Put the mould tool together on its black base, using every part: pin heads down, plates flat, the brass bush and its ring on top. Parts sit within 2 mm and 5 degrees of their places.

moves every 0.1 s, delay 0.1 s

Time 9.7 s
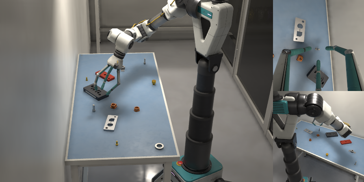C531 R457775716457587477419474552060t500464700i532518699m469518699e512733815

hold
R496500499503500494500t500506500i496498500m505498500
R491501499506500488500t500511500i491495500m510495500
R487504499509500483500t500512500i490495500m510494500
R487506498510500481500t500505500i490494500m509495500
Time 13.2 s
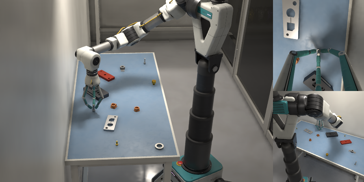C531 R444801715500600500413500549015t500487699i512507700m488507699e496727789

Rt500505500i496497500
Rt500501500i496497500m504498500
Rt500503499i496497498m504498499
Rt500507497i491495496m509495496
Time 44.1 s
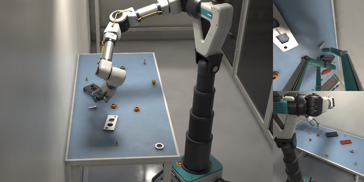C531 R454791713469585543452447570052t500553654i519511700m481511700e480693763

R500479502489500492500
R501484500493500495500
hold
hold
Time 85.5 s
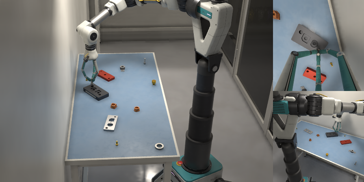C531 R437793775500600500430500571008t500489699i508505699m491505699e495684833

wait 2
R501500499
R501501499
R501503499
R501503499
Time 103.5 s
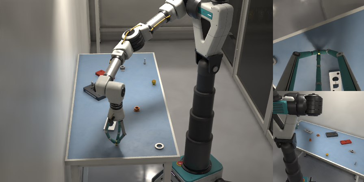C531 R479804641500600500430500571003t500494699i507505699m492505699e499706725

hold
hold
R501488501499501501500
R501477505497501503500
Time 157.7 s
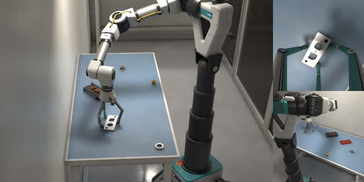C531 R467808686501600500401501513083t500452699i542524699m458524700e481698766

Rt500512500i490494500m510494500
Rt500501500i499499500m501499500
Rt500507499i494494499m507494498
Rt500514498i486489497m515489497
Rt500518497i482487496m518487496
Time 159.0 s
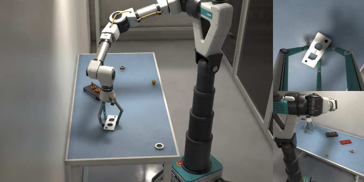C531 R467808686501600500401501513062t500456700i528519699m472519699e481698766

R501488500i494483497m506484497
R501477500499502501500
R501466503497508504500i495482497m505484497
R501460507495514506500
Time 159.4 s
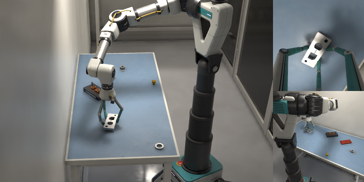C531 R466802686499600499401500516062t500455699i528518699m472518699e479695769

R501461513493519507500i496483497m504484498
R499464518492521507500
R499470522492521507500
R498474524492521507500
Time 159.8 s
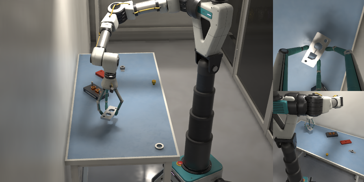C531 R465790691490599491408494538062t500455699i528518699m472518699e477687781

R498478525491521507500
R497480526491521506500
R497484527491521506500e505490540
R496486528491521506500
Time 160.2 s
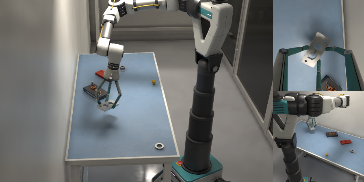C531 R463784700479597485421492560062t500455699i528518699m472518699e478684794

R496488528491521506500
R496489528491521505500
R496491528490521505500
R496492529490521505500
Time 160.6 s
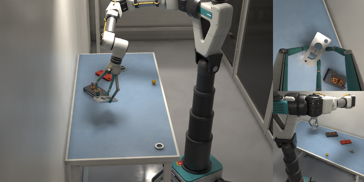C531 R460780710467592480441496580062t500455699i528518699m472518699e481682806

R496493529490521505500
R497494529491521504500
R496495529491522502500
R495495529492522501500
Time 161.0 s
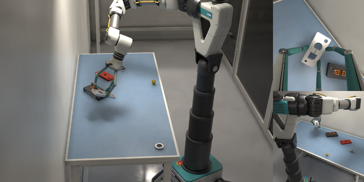C531 R458779719459589479459503591062t500455699i528518699m472518699e486683817

R494496529493522497500
R493496528495522494500
R493497528496521492500
R493498528497521491500
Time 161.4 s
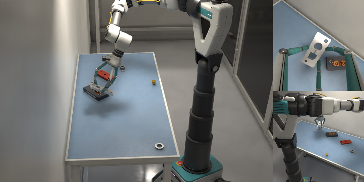C531 R455778729459590483484511598062t500455699i528518699m472518699e489683824

R493499528497521490500e509495516
R493499527497522489500e508495514
R492500528498522489500e507495512
R492501527498521489500
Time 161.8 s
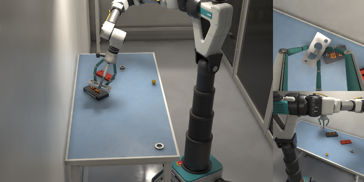C531 R452779739467594490511515598062t500455699i528518699m472518699e492681829

R492502528499521489500
R492503528499521489500
R492504529499521489500
R491506529499521489500
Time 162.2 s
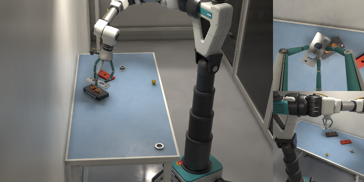C531 R450781750480598496539512591062t500455699i528518699m472518699e494681832

R491507529499521489500
R491510529500521489500
R492514528500521490500
R492518527500521490500
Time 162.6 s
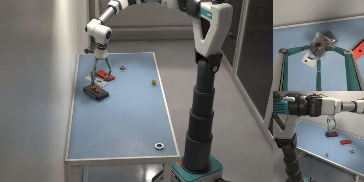C531 R447784759490600499559507581062t500455699i528518699m472518699e495682833

R494521521500519491500
R496521514500516493500
R499515507
hold
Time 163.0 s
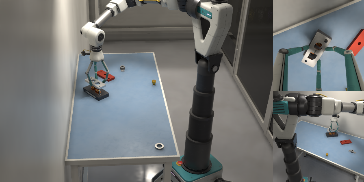C531 R446792765500600500573501568062t500455699i528518699m472518699e495685832

hold
hold
R502498499501500500500
R502498499
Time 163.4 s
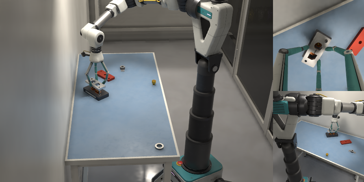C531 R446792765500600500574500567062t500455699i528518699m472518699e495685832

hold
R502500499500501500500
R502502499
R502504500
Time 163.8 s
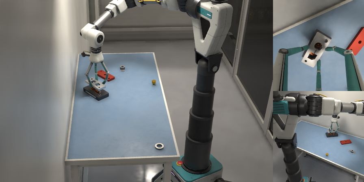C531 R446793765500600500575500567062t500455699i528518699m472518699e494685832

R502503500500500500500
R502502500
R502501499
R502502499
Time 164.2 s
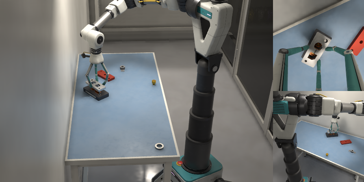C531 R446794765500600500575500567062t500455699i528518699m472518699e494686831

R502503499
R502505500
R501505500
R501505500
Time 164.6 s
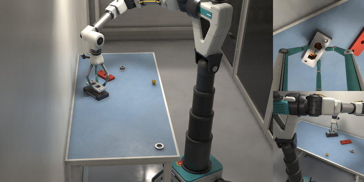C531 R446796765500600500575500567062t500455699i528518699m472518699e494687831

R501505499
R502505499
R502505500
R502505500
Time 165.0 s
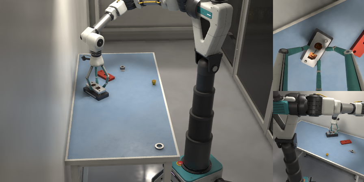C531 R446799765500600500575500567062t500455699i528517699m472518699e494688830

R501505500
R501505500i495484497m503485497e498502496
R501505499e498502496
R502503499e498500497
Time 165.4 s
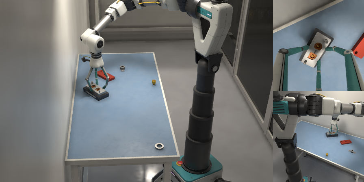C531 R446801765500600500575500567062t500455699i528517699m472518699e493688829

hold
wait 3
Rt500512498i497492499m502493499
Rt500499500i500500501m500500501
Ri501500500m499500500
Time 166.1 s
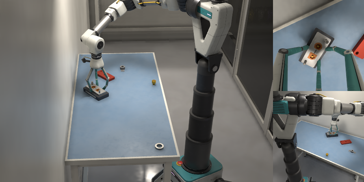C531 R446802765500600500575500567065t500452699i529519699m471519699e493688829

Rt500499500i502500500m498500500
Rt500499500i502500499m497501499
Rt500498500i503501500m497501500
Rt500492500i513506500m487506500
Ri516508500m486506501
Rt500496500i511505500
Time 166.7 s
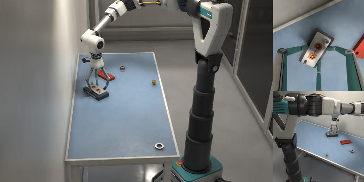C531 R446802765500600500575500567082t500446699i538523699m462523699e493688829

Rt500502500i503501500
Rt500504500
R501497500t500504500
R501491500
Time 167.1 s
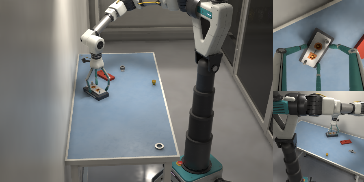C531 R446802765500600500575500567091t500447699i544526699m456526700e493688829

R501480500
R502471500500503500500
R503466501500508501500
R503468504500515503500
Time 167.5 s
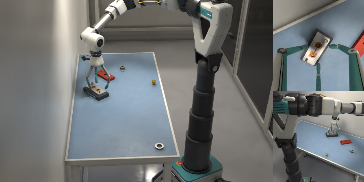C531 R446796765500600500576500565090t500449699i544526699m456526700e494685831

R503472507499520504500
R504478510499524505500
R504482512499525505500
R504485514499526505500
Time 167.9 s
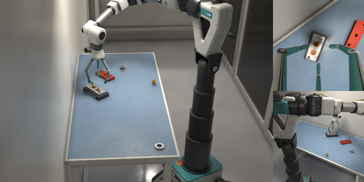C531 R446787768495600500589505546090t500449699i544526699m456526700e498682837

R504487515498525505500
R504489515498525505500
R505491516497525505500
R505492516497526505500
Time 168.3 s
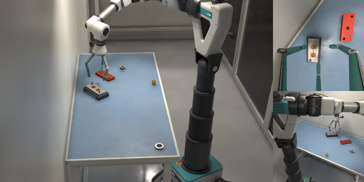C531 R447783773489599500598511518090t500449699i544526699m456526700e502679843

R504493516497526505500
R504494516497526505500
R505495515497525505500
R505495516497525504500
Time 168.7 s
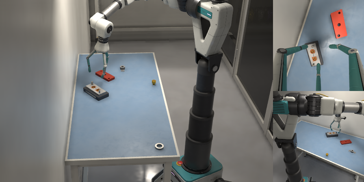C531 R447781778483599500598517488090t500449699i544526699m456526700e507678848

R505496515496525504500
R504496516496525504500
R504497515495525505500
R504498516495525505500
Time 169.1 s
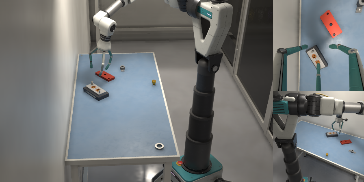C531 R448780784479598501589520459090t500449699i544526699m456526700e511676851

R504499516495525504500
R504500515495525503500
R503500515495526502500
R503500515495526501500
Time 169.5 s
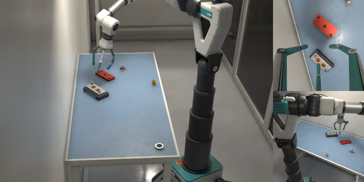C531 R448780789475597502572520434090t500449699i544526699m456526700e515674854

R503501515494526500500
R503501515494525499500
R503502515494525498500
R502503515494525497500
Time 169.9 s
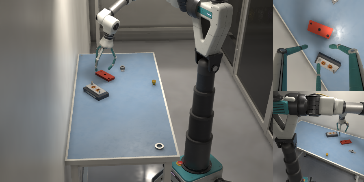C531 R449781795476597503549515414090t500449699i544526699m456526700e517673856

R502504515495525497500
R502504515495525497500
R503505515495525497500
R503506514495525497500
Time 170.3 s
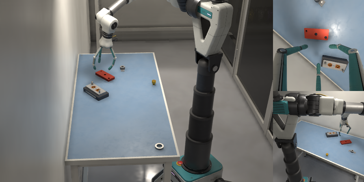C531 R450783800481598504523508403090t500449699i544526699m456526700e518673857

R502507514495526496500
R502508514495526496500
R502509513496526496500
R502511513496525496500
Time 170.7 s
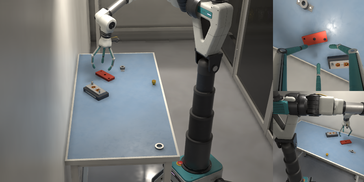C531 R450786805486599503493502400090t500449699i544526699m456526700e519673857

R502512512496525496500
R501513511496525496500
R502515510497525496500
R502516509497525496500
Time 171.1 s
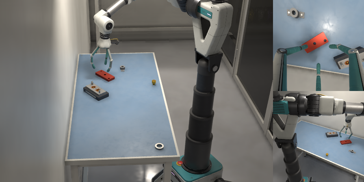C531 R451790809492600502464499407090t500449699i544526699m456526700e518675856

R502518508497526495500
R501520507498525495500
R501521505498524496500
R501517502499518497500e489506492
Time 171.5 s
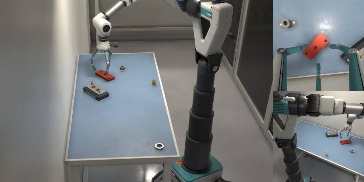C531 R451797812498600500439499421090t500449699i544526699m456526700e515677854

R502510501499511499500
R501502499500505500500
hold
hold
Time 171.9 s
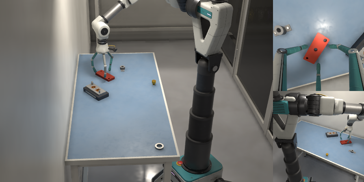C531 R451801812500600500429499430090t500449699i544526699m456526700e514678853

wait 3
R501498499
hold
R501498499
hold
hold
R502502499t500502500i497498500m503498500
R501506499t500507500i491495500m509495500
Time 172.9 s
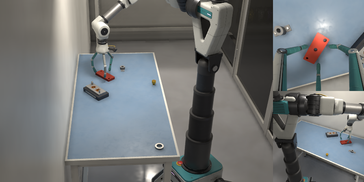C531 R451801812500600500429500430090t500449699i544526699m456526700e513678853

R501511500t500502500i498499500m502499500
R501513500t500499500i502501500m498501500
R502512500
R502509499500500500500
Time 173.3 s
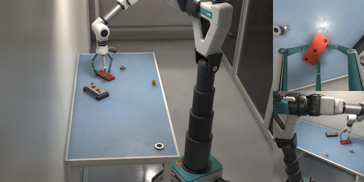C531 R451805812500600500429500430084t500451699i541524699m458524700e512679852

hold
hold
hold
R502499500
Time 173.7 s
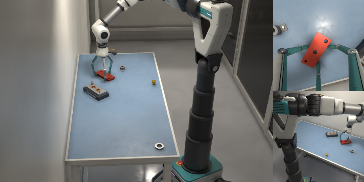C531 R451807812500600500429500430085t500451699i542524699m458524700e511680851

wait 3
Rt500503500i497499500m502499500
Rt500508500i493496500m507496500
Rt500512500i490494500m510494500
Rt500499500i490494500m510494500
Rt500504499i496497499m504497499
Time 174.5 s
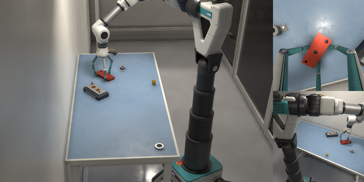C531 R451807812500600500429500430072t500456700i535521699m464522700e512680851

Rt500512498i491493498m509493498
Rt500521496i486489496m514490496
Rt500519497i487489497m513489497
Rt500523496i487485496m513485496
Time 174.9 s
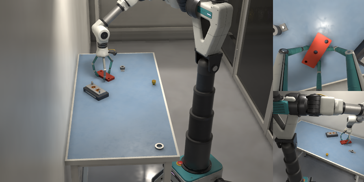C531 R451807812500600500429500430063t500457699i529520698m472520698e511680851

Rt500520497i488484497m510484497
Ri489484497
hold
Ri491483497m509484497
hold
Ri492483497m508484497
R502492499
R502481499i493483497m507484497
R501470499500497501500
R501464499501492502500i494483497m505484497
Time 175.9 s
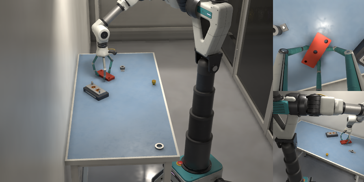C531 R451804812500600500429500430062t500455699i529518699m471519699e513678853

R502464497501486502500
R502468495502480503500
R502472494502477504500
R502476492503476504500
